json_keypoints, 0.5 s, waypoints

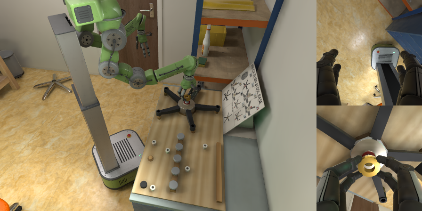R 450 -321 118, 0 0 -100, -100 7 0, 27, tips 20 -21 145, 18 22 145, -18 22 145, -18 -22 145. L 427 275 164, 0 0 -100, 0 -100 0, 126, tips 18 74 147, 18 -74 147, -18 -74 147, -18 74 147. Base. Camera -169 -1098 991, 33 64 -70, 88 -48 -2
{"right": {"points": [449.2, -320.9, 237.8, 473.1, -322.9, 117.9, 426.1, -319.5, 117.8], "thumb": [19.9, -21.2, 145.0], "index": [18.4, 21.9, 145.1], "middle": [-18.4, 22.1, 145.3], "ring": [-18.4, -21.9, 145.1]}, "left": {"points": [427.0, 274.9, 283.6, 426.9, 201.9, 163.6, 426.8, 348.0, 163.6], "thumb": [18.4, 74.0, 146.6], "index": [18.4, -74.0, 146.6], "middle": [-18.4, -74.0, 146.6], "ring": [-18.4, 74.1, 146.5]}, "base": [0.0, 0.0, 0.000]}

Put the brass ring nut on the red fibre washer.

{"right": {"points": [450.7, -323.0, 230.6, 467.3, -324.4, 110.7, 435.1, -322.1, 110.6], "thumb": [18.0, 5.6, 131.9], "index": [20.4, -18.1, 123.1], "middle": [-16.4, -18.9, 122.3], "ring": [-16.4, 18.1, 122.1]}, "left": {"points": [427.4, 275.1, 283.4, 427.2, 202.1, 163.3, 427.1, 348.2, 163.5], "index": [18.4, -74.1, 146.5], "middle": [-18.4, -74.1, 146.5]}}
